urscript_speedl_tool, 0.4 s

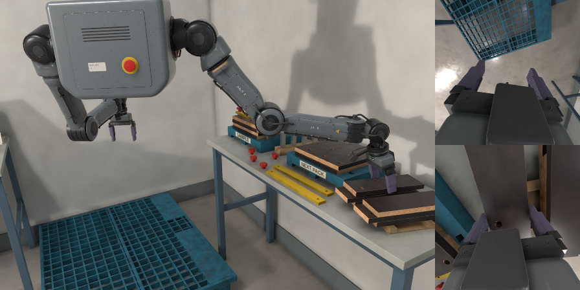R 565 574 1123, 25 97 4, 15 0 -99, 88. L -487 524 1625, 0 100 0, 100 0 -6, 94. Base. Camera 1501, -2 34 94, 100 5 0

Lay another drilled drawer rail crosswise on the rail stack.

speedl(in_tool([0.027, -0.014, -0.105, -0.02, 0.00, 0.06]), a=5) # right
rq_move(43) # right
speedl(in_tool([0.000, 0.000, 0.000, 0.00, 0.00, 0.00]), a=5) # left
rq_move(0) # left
set_base([0.000, 0.000, 0.000])
